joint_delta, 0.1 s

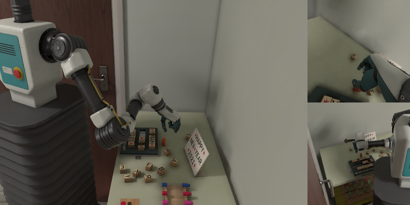R joints -18 38 115 -1 -88 84, 319 -466 886, 0 1 -100, 36 -93 -1, 20, tips 15 23 124, 15 71 125, 6 44 72, -10 40 65, -22 40 58. Torso joints 426. Base. Camera -671 -852 1583, 80 39 -46, 45 -89 2

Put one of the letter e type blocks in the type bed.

R578521396534530476501t500499500i500499500m500500502r500500501l500500500 B500500500
